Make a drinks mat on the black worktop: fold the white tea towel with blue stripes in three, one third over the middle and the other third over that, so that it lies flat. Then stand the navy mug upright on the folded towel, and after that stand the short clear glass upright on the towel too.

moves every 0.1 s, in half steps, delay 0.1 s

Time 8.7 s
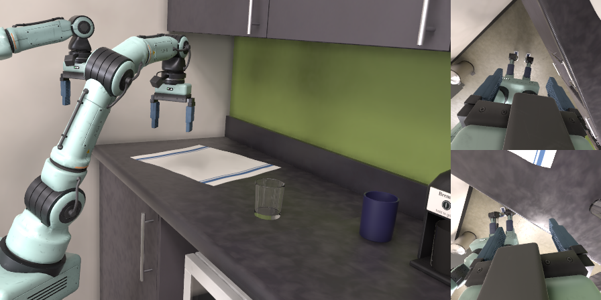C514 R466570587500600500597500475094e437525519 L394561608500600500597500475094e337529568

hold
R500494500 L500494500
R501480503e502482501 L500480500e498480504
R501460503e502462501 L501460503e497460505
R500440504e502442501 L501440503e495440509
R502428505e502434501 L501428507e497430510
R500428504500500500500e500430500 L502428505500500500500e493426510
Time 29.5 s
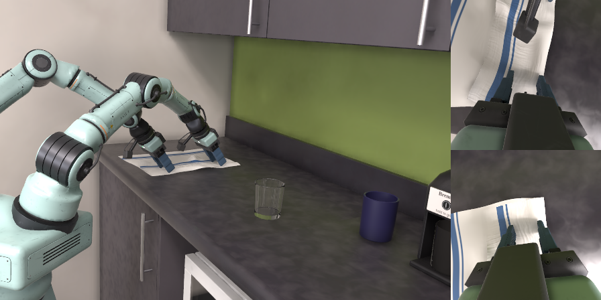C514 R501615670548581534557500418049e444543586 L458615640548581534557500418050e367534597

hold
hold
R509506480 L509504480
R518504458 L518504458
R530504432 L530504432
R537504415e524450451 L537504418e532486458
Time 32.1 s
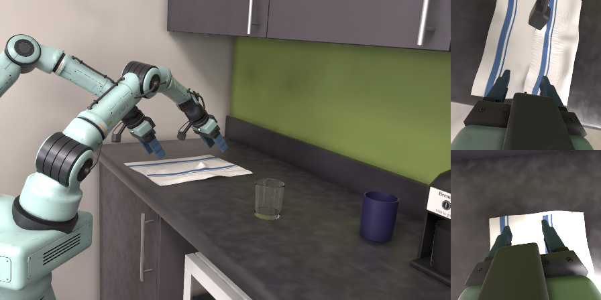C514 R496602680549575545568499427069e442540585 L443602642547582532557499418068e352524597

R445498620507484490500 L410500592
R459514589504488493500 L433514570497500501500
R473532554 L458532543
R489532524 L481534519
R498522508503498499500
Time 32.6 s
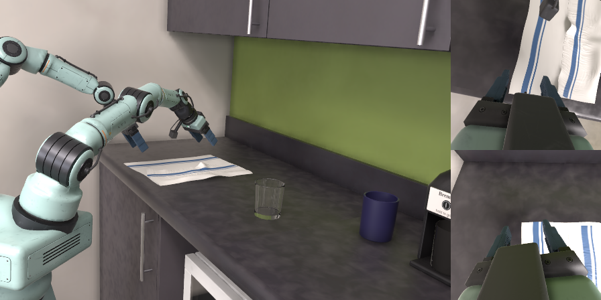C514 R488605696549572550574497432069e438559595 L431605655547583530557497418068e342528604

L498510499
hold
L501502498
hold
R500502500500500500487 L500502500500500500488
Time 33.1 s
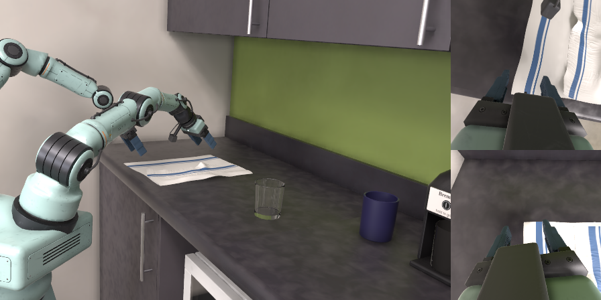C514 R488606696548571551574498433069e438558595 L430606655547583530557498418068e342528604

R500520500 L495518504
R498542499500500500497 L488540509500500500486
R498554499 L485554510
R500552500 L489554508
R500540500 L495540504
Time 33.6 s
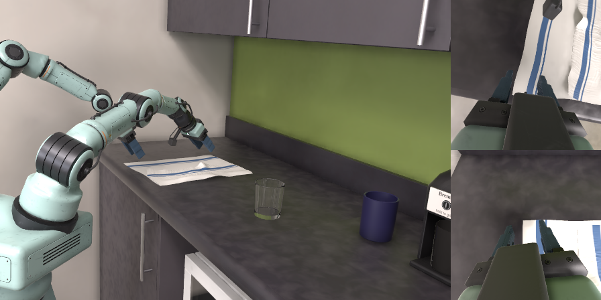C514 R488612696548571551574498433054e438560595 L429612656547583530557498418054e343530606

R500530500 L497530501
R500520500 L500520500
R500510500500500500486 L500510500500500500487
R504510497 L503508495
R508510493499500502490 L505508491499500502490
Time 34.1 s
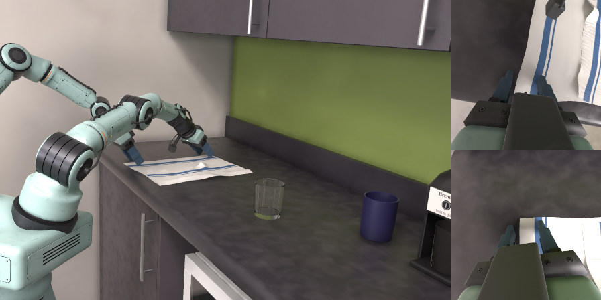C514 R488615696549570551574498433041e438561596 L429616656548582530557497418041e344531606

R513510489499500502490 L509508487499500502490
R515512485497500501490 L511508483499500502490
R518512483497500501490 L512508482499500502490
R518512483497500501490 L512508482499500502490
R520512484499500502490 L512508482499500502490
